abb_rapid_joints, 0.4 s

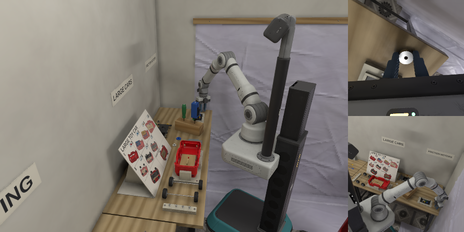R joints 26 49 89 1 42 -2, 598 -258 14, 0 0 -100, -42 -91 0, 26. Torso joints 482. Camera -390 1251 867, 58 -68 -45, -76 -64 -2
MoveAbsJ [26.3,49.2,89.2,0.6,42.0,-2.2], vmax, fine, tool0;
g_MoveTo 25.6;
Set_torso [481.7];

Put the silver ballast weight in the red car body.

MoveAbsJ [26.2,47.6,89.6,0.5,43.1,-2.1], vmax, fine, tool0;
g_MoveTo 17.3;
